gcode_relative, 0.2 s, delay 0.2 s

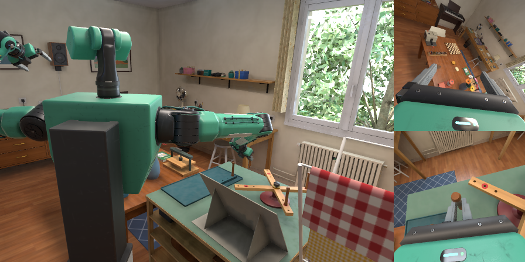R 728 -626 179, 46 -53 -71, -76 -65 -1, 13. L 468 515 746, 90 0 -44, 19 -89 41, 110. Base. Camera -722 -315 786, 96 3 -29, 4 -100 3

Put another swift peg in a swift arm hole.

T1 G91 G1 X-1.2 Y-26.8 Z-5.2 A0.0 B0.3 C3.8 S0.3
T2 G91 G1 X0.0 Y-0.3 Z0.1
